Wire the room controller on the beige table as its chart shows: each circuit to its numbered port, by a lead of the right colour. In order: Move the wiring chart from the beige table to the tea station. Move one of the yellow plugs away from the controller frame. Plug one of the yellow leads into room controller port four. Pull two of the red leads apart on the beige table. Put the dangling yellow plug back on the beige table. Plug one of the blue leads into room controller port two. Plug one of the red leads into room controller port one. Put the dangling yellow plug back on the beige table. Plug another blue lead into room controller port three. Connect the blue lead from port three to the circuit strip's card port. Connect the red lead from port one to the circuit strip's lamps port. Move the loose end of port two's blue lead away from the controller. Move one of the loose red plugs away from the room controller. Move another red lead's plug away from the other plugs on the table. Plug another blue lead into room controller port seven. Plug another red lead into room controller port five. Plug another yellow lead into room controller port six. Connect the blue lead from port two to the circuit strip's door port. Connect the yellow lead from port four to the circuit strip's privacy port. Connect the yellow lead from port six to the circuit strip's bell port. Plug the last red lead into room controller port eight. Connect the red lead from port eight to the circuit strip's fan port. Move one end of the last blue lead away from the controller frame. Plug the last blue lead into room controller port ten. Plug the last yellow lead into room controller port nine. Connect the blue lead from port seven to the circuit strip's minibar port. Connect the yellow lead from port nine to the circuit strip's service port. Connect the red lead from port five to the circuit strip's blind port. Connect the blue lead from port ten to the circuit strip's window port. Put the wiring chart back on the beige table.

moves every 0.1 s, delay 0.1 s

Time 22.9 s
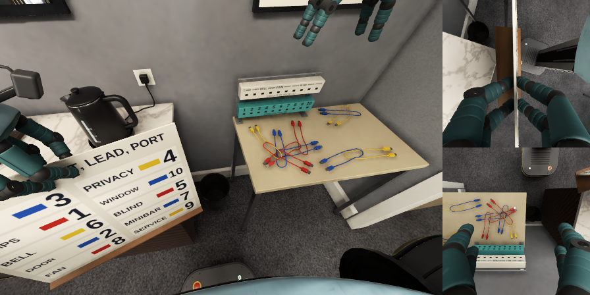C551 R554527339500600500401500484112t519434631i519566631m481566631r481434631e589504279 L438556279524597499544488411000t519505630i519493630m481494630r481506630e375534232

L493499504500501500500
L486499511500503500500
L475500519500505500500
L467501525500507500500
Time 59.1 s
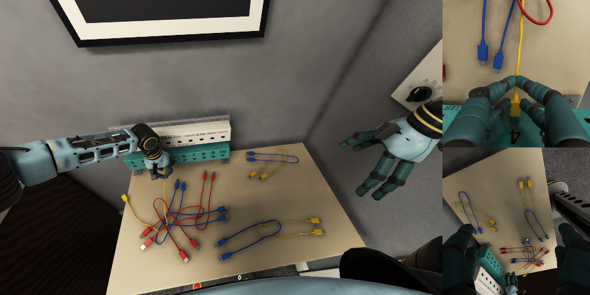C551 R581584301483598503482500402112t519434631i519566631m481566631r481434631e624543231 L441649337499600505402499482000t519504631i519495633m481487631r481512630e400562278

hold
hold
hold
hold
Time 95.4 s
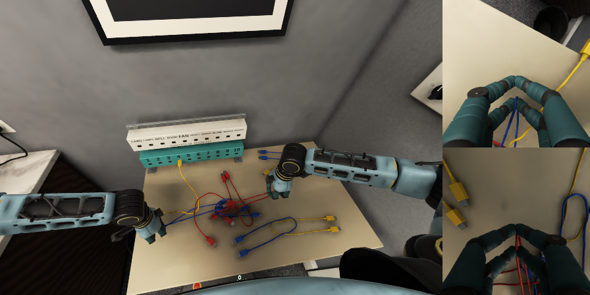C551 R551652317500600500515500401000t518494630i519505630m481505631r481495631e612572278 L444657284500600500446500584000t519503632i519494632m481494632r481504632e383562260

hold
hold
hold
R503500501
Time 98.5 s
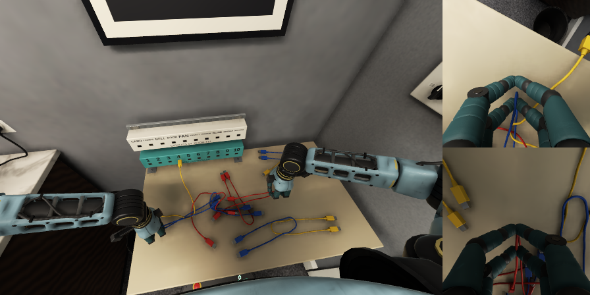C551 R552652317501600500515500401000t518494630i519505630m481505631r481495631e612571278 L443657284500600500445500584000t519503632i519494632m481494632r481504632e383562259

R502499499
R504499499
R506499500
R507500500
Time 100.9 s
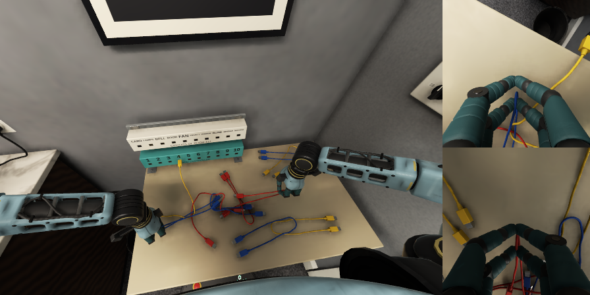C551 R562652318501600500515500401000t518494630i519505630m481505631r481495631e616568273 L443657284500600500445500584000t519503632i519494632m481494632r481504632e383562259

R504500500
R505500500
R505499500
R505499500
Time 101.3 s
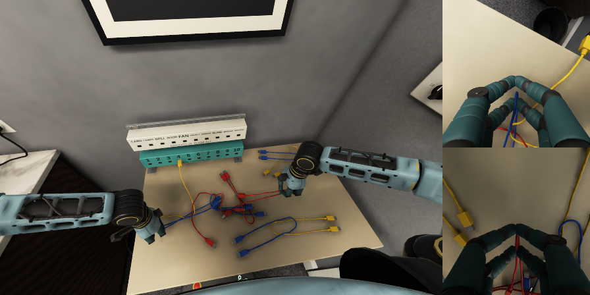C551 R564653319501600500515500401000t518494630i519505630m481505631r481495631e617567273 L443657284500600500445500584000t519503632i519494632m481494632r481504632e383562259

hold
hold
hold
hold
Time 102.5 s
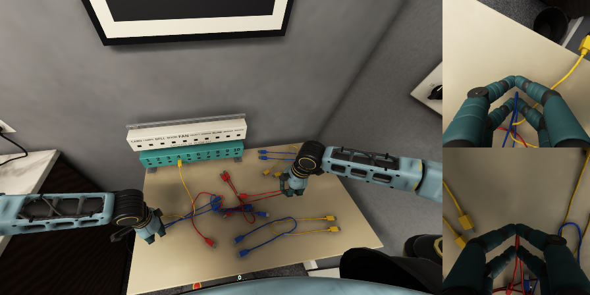C551 R565652319501600500515500401000t518494630i519505630m481505631r481495631e617567273 L443657284500600500445500584000t519503632i519494632m481494632r481504632e383562259

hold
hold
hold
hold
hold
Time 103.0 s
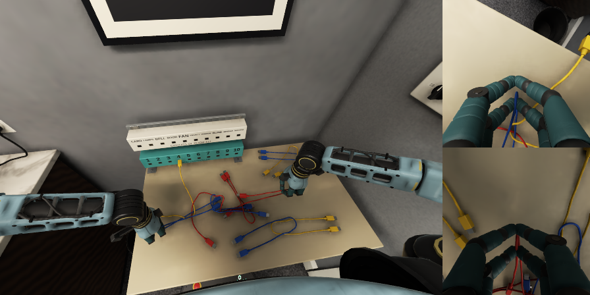C551 R564652319501600500515500401000t518494630i519505630m481505631r481495631e617567273 L443657284500600500445500584000t519503632i519494632m481494632r481504632e383562259

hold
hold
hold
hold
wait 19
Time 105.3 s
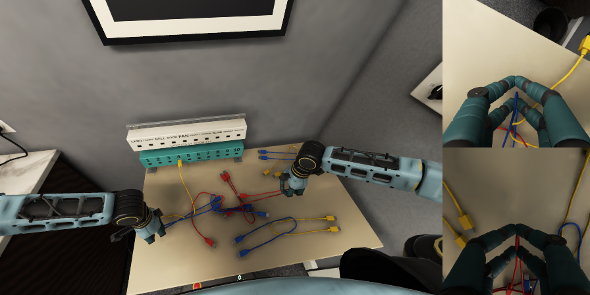C551 R565652319501600500515500401000t518494630i519505630m481505631r481495631e617567273 L443657284500600500445500584000t519503632i519494632m481494632r481504632e383562259

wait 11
R506499500
R512498502
R521497504
R528496505
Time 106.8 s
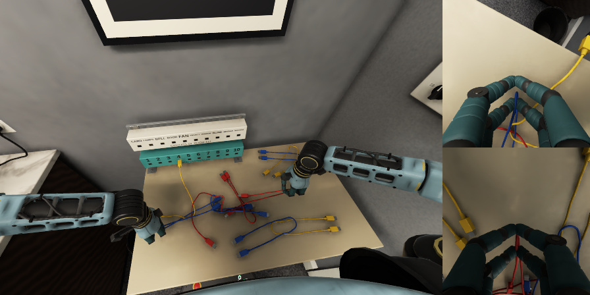C551 R568652320501600500515500401000t518494630i519505630m481505631r481495631e618566271 L443657284500600500445500584000t519503632i519494632m481494632r481504632e383562259

R532495506
R532495506
R527496506
R521497504
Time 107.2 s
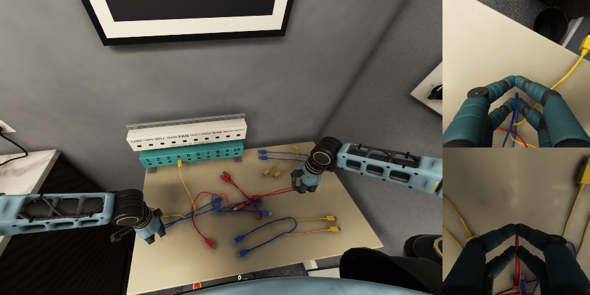C551 R578651322501600500515500401000t518494630i519505630m481505631r481495631e620562267 L443657284500600500445500584000t519503632i519494632m481495632r481504632e383562259

R513498502
hold
hold
hold
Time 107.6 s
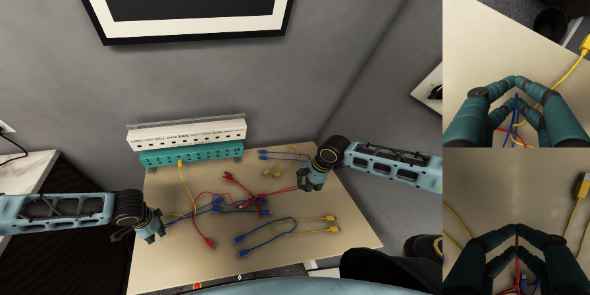C551 R582650323501600500515500401000t518494630i519505630m481505631r481495631e621561266 L443657284500600500445500584000t519503632i519494632m481495632r481504632e383562259

hold
hold
R499499499
R498499499
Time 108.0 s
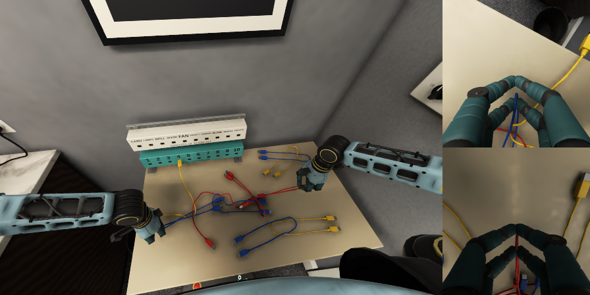C551 R582650323501600500515500401000t518494630i519505630m481505631r481495631e621561266 L443657284500600500445500584000t519503632i519494632m481495632r481504632e383562259

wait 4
R500500499
hold
hold
hold
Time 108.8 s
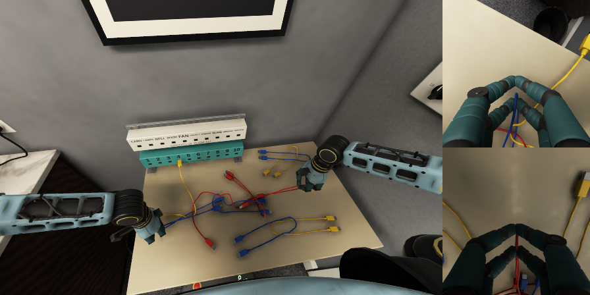C551 R581651323501600500515500401000t518494630i519505630m481505631r481495631e621562266 L443657284500600500445500584000t519503632i519494632m481495632r481504632e383562259

R507499500
R517499501500501500500
R530500503500503500500
R539501504500505500500
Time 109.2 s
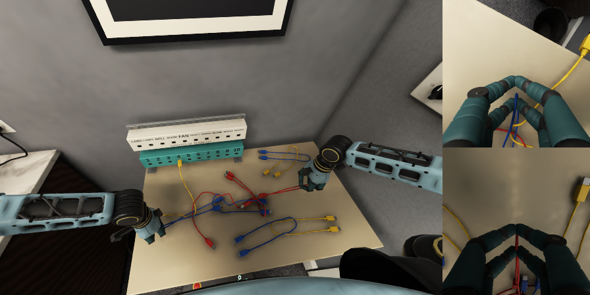C551 R586651323501600500514500401000t518494630i519505630m481505631r481495631e621560265 L443657284500600500445500584000t519503632i519494632m481495632r481504632e383562259

R544501505500506499500
R546501505501506499500
R547500505501506499500
R546500505501506499500
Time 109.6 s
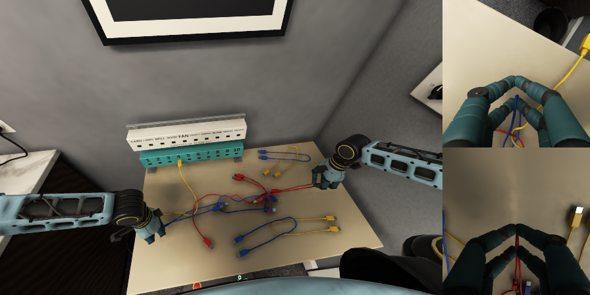C551 R602651325501600500507500400000t518494630i519505630m481505631r481495631e622558262 L443657284500600500445500584000t519503632i519494632m481495632r481504632e382562259

R539500505500505499500
R530500503
R518500501
hold
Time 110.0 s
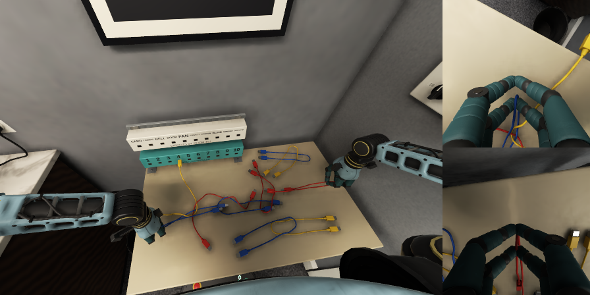C551 R613652327501600500502500400000t518494630i519505630m481505631r481495631e622558261 L443657284500600500445500584000t519503632i519494632m481495632r481504632e382562259

hold
R500499499501501500500
hold
hold
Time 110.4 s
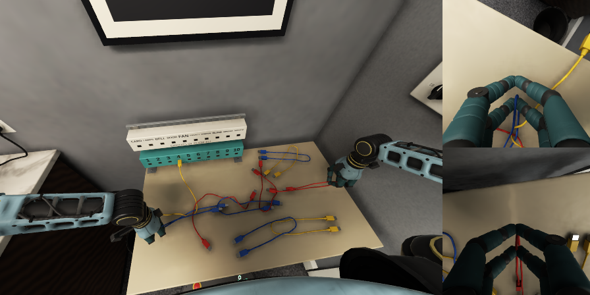C551 R614652327501600501501500400000t518494630i519505630m481505631r481495631e623558261 L443657284500600500445500584000t519503632i519494632m481495632r481504632e382562259

R499499499500500500500
hold
hold
hold
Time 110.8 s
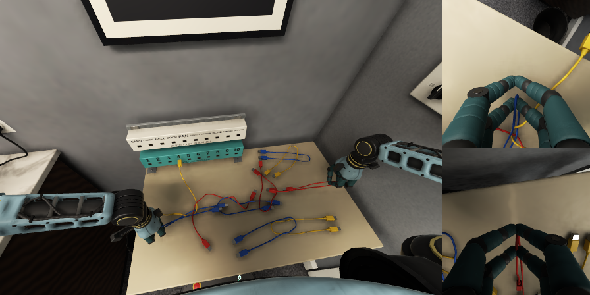C551 R614652327501600500501500400000t518494630i519505630m481505631r481495631e623558261 L443657284500600500445500584000t519503632i519494632m481495632r481504632e382562259

hold
hold
hold
hold
hold
hold
hold
Ri500464471
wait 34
R501503496500501500500 L500500491500498500500
R502507492 L501501481500495500500
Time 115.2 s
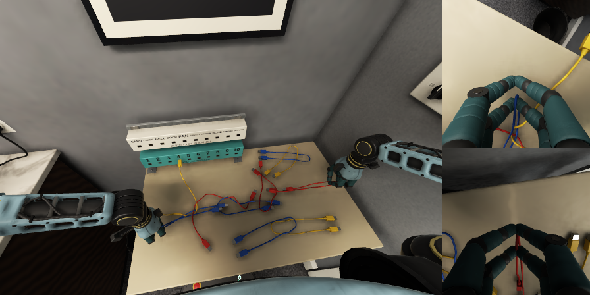C551 R614652327501600500501500400000t519494630i519505630m481505631r481495631e623558261 L443657283500600500445500584000t519503632i519494632m481495632r481504632e382562259

R504512487500502500500 L501503469500491500500e494512484
R505516484500503500500 L502506461500489501500e492517480
R506519482500504500500 L503510461500490501500e495517484
R507520482500505500500 L505512466500491500500
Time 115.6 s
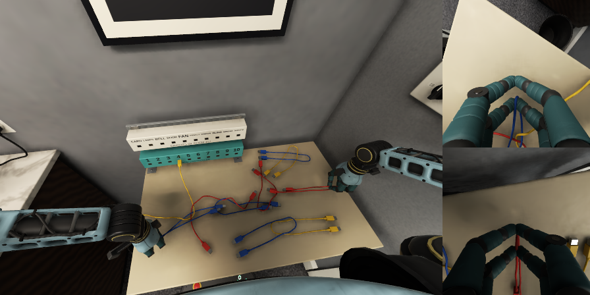C551 R615657322501600500498500400000t519494630i519505630m481505631r481495631e623558260 L444659272499600500436499577000t519503632i519494632m481495632r481504632e380567254

R506517484 L505513475500493500500
R505513488500503500500 L505511482
R502507492 L503507489500498500500
hold
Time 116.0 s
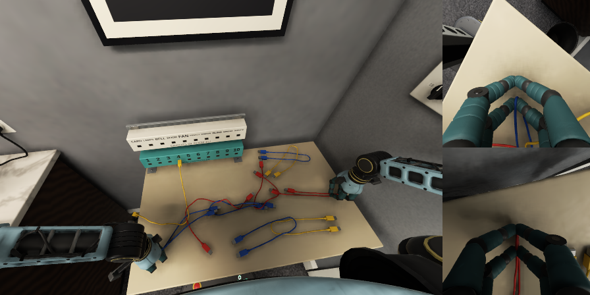C551 R617663318501600500494500400000t519494630i519505630m481505631r481495631e623558260 L446663265499600500431499573000t519503632i519494632m481495632r481504632e381571253

hold
hold
R500499499 L499500499
hold
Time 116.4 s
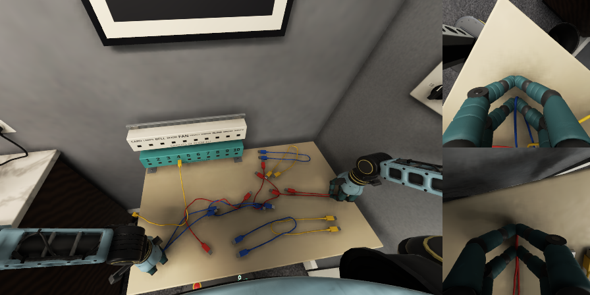C551 R617663318501600500494500400000t519494630i519505630m481505631r481495631e623558260 L446663265499600500431500573000t519503632i519494632m481495632r481504632e381571253

hold
L498500499
hold
hold
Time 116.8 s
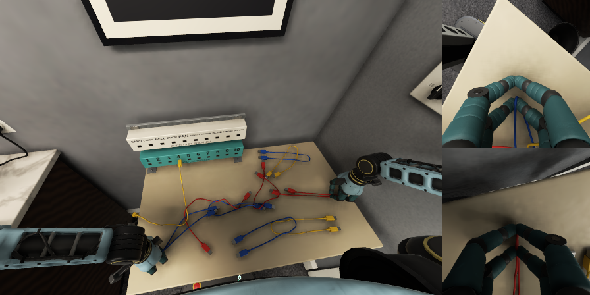C551 R617663318501600500494500400000t519494630i519505630m481505631r481495631e623558260 L446663265499600500431500573000t519503632i519494632m481495632r481504632e380571252

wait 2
Rt500524485i500465473m500464471r500536472 Lt500472481i500539468m500538469r500462469
Rt500513492i500478485m500477484r500522484 L500500499499500500500t500485489i500525482m500524483r500476483
Rt500494499i500503498m500502497r500498497 Lt500507497i500500495m500499496r500502496
Rt500484501i500517501m500517500r500483500 Lt500516499i500484499m500484499r500518499
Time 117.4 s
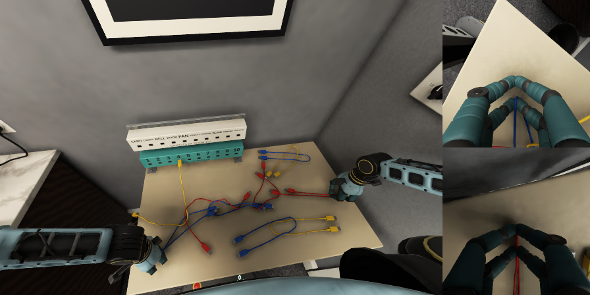C551 R617663318501600500494500400000t518493630i519505630m481505631r481495631e623558260 L446663265499600499431500573000t519504631i519494631m481494631r481504631e381571253

Rt500482502i500520502m500519501r500481501 Lt500518501i500483501m500482500r500520500
Rt500486501i500518501m500517501r500483501 Lm500486502r500520501
R499498499t500495500i500507500m500507500r500493500 Lm500493501r500514500
Rt500501500m500501500 Li500497500m500498500r500509500
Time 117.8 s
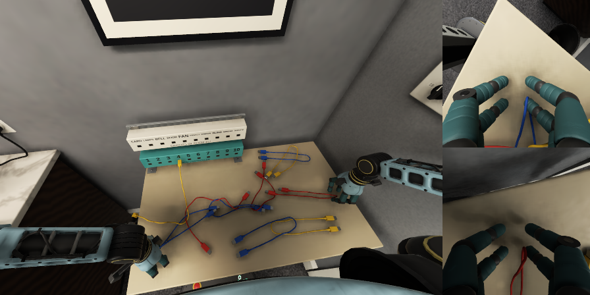C551 R617663318501600500494500400033t518475631i519524631m481523631r481477631e623558260 L446663265499600499431500573027t519522631i519479631m481478631r481524631e381571253

Rt500502500i500499500r500501500 L499499499
R499498499 Lr500502500
R500495499i500499500 L499496499r500499500
R500492499 L499493499r500498500
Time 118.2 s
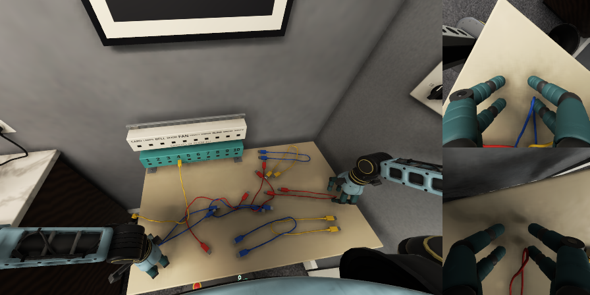C551 R617662318501600500494500400031t518477631i519524631m481523631r481477631e623558259 L446663265499600499431500573030t519523631i519477631m481477631r481530631e380571253

R500485499 L499486499r500496500
R499479499 L499479499r500496500
R499472499 L500472499r500495500
R499470499 L500470498
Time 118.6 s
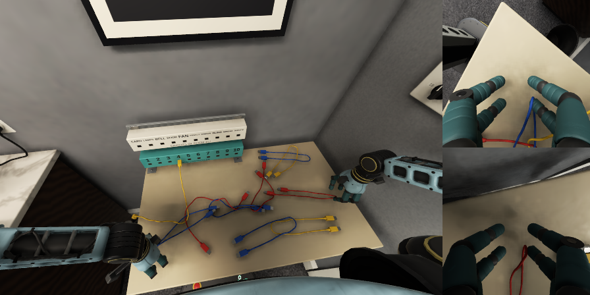C551 R617657318501600500494500400031t518477631i519523631m481523631r481477631e624554257 L446658265499600499431500573030t519523631i519477631m481477631r481527631e379568251

R500477499 L500478498r500496501
L499489499
R499496499
hold
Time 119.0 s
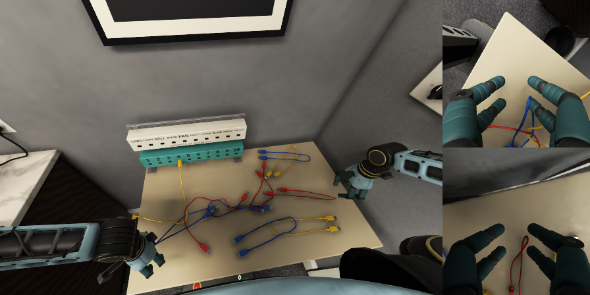C551 R618650318501600500494500400031t518477631i519523631m481523631r481477631e624552255 L446651265499600499431500573030t519523631i519477631m481477631r481523632e378566250

hold
Lr500499499
hold
L500501499t500506500i500494500m500494500r500507499
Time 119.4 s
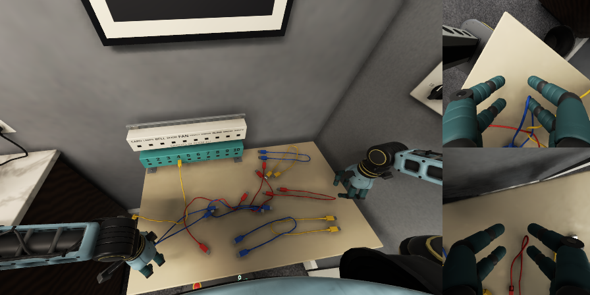C551 R617650318501600500494500400031t518477631i519523631m481523631r481477631e624552255 L446651265499600499431500573030t519523631i519477631m481477631r481522631e378566249

L499505499r500508500
L499510500r500508500
L499515500501499499500
L497517502r500501500
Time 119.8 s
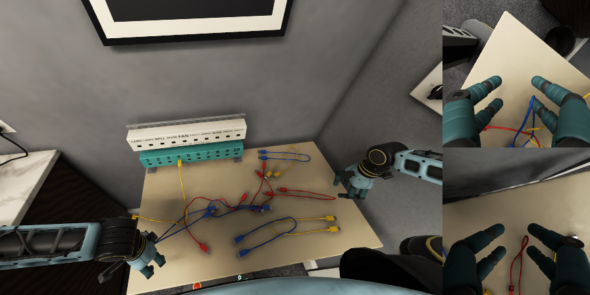C551 R617650318501600500494500400031t518477631i519523631m481523631r481477631e624552255 L446653265499600499431500573041t519529631i519472631m481472631r481529631e378567250

L494515505r500499500
L490510509
L487505512
L486497513
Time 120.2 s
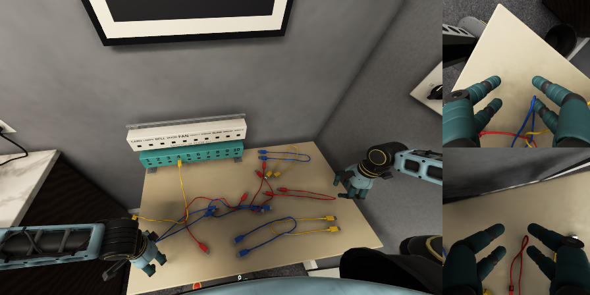C551 R617650318501600500494500400031t518477631i519523631m481523631r481477631e624552255 L444658267500600499431500572042t519529631i519471631m481471631r481530631e378567249

L485489513
L487483512
L489482510
L492486507
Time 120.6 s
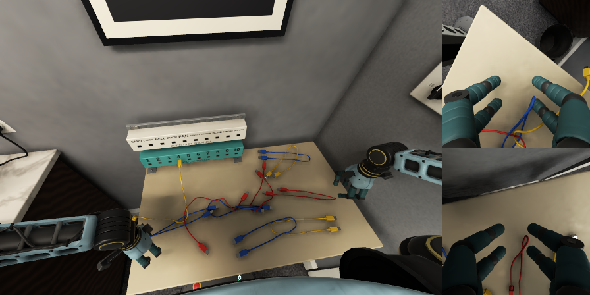C551 R617650318501600500494500400031t518477631i519523631m481523631r481477631e624552255 L439654272500600500431500572042t519529631i519471631m481471631r481529631e376564246

L496492503
hold
hold
hold
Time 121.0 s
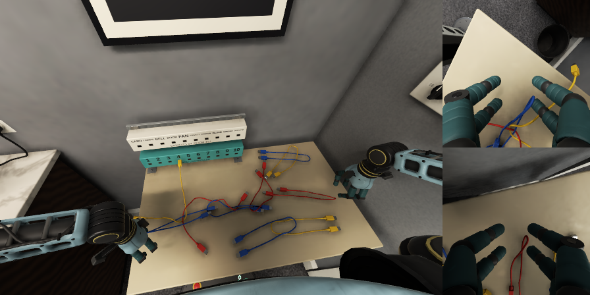C551 R617650318501600500494500400031t518477631i519523631m481523631r481477631e624552255 L438652273500600500431500572042t519529631i519471631m481471631r481529631e376563245

hold
hold
L492496504500505500500t500495500i500505500m500505500r500495500
L483493510500510500500
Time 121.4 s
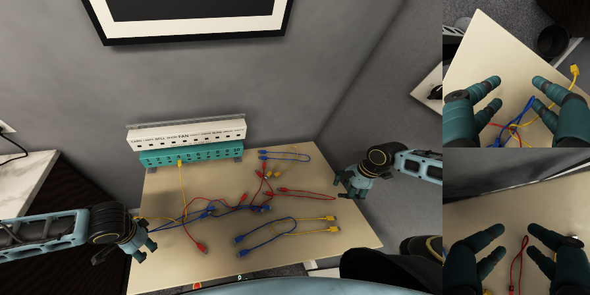C551 R617650318501600500494500400031t518477631i519523631m481523631r481477631e624552255 L438652273500600499431500572042t519529631i519471631m481471631r481529631e375562245

L472489519500517501500t500495500i500505500m500505500r500495500
L464489525500523501500t500494499i500510498m500509498r500491498
L460495529501529501500t500499500i500501500m500501500r500499500
L459503531501533500500e498490496
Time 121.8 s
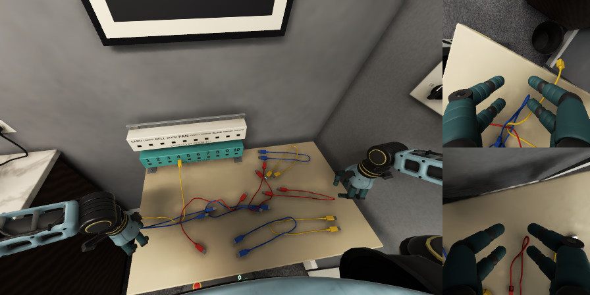C551 R617650318501600500494500400031t518477631i519523631m481523631r481477631e624552255 L428648280499600499448500585026t519522631i519479631m481479630r481521630e373559239

L459510531501536500500r500502501e500493502
L461513531501536501500
L466517528501532501500
R500499499 L472521523501526501500
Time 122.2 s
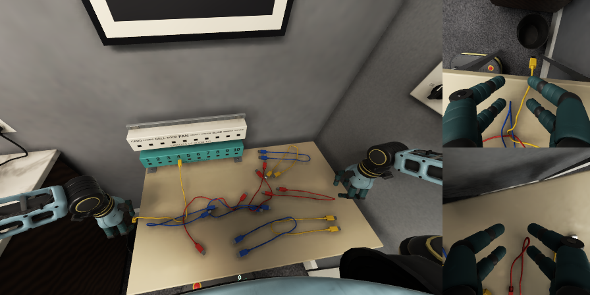C551 R617650318501600500494500400031t518477631i519523631m481523631r481477631e624552255 L415651291500600500487500599030t519523631i519477631m481477631r481523631e374557241

L481521516501518501500
L488518510501510501500
L495512504
L498506501500502500500
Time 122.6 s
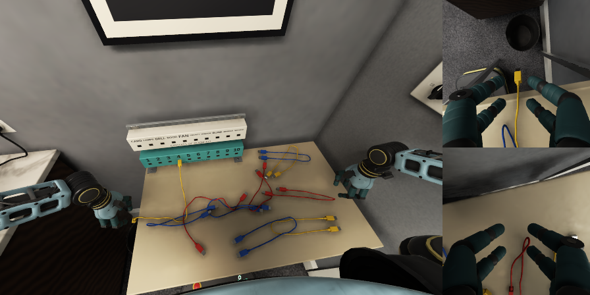C551 R618650318501600500494500400031t518477631i519523631m481523631r481477631e624552255 L408658297499600500507500600030t519523631i519477631m481477631r481523631e375559245

hold
L500500499500500500500
hold
hold
L498505499500500494500t500499500i500501500m500501500r500499500
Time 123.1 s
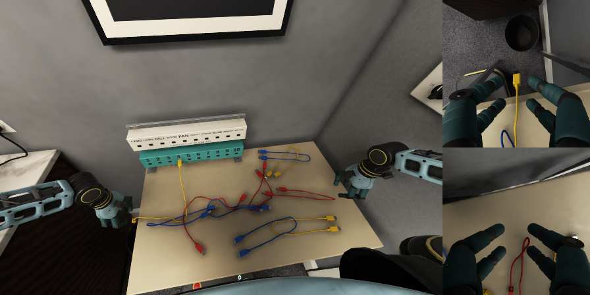C551 R618650318501600500494500400031t518477631i519523631m481523631r481477631e624552255 L408659297499600500508500600030t519523631i519477631m481477631r481523631e375559246

L497511499499500488500t500496499i500507499m500506499r500494499
L495517499499500482500t500499500i500501500m500501500r500499500
L494519500499500480500
L494516500500499483500i500498500e500515493
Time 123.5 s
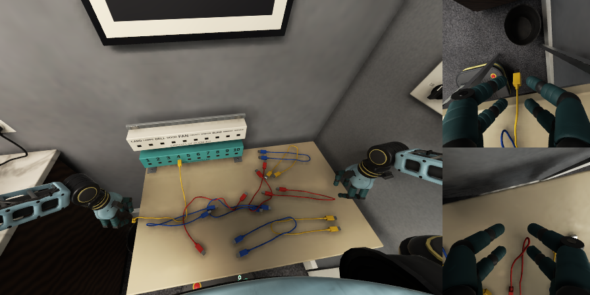C551 R618650318501600500494500400031t518477631i519523631m481523631r481477631e624552255 L408663297513599498508501600025t519521631i519480631m481480631r481520631e375561244

Le500512494
hold
L499500499501500499500
hold
